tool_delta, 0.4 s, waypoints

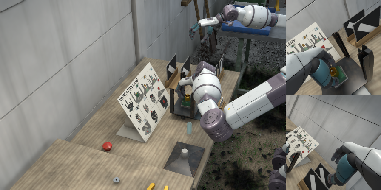R 295 932 1929, -43 90 -1, -90 -43 -1, 53, tips 22 22 153, 33 94 155, 9 95 154. L 199 1158 1615, 3 100 1, 87 -2 -50, 38, tips 21 -29 153, 34 -86 155, 9 -87 154. Base. Camera 2029, -4 57 82, 100 6 0

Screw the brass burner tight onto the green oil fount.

R499500500500500500501t500500500i500500500m500500500 L500499500502499467490t500499500i500508500m500508500 B500500500
